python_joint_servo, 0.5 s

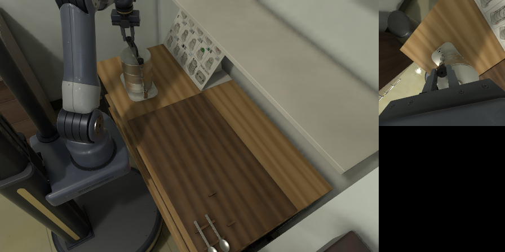R joints -51 36 71 0 73 169, 376 396 214, 0 1 -100, 89 -46 0, 25. Torso joints 453. Base. Camera 69 -564 907, 35 48 -80, 86 -51 7
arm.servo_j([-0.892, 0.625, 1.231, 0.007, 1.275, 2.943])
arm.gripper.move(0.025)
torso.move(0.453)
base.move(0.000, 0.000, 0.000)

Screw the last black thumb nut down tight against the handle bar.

arm.servo_j([-0.891, 0.629, 1.228, 0.014, 1.279, 2.539])
arm.gripper.move(0.040)
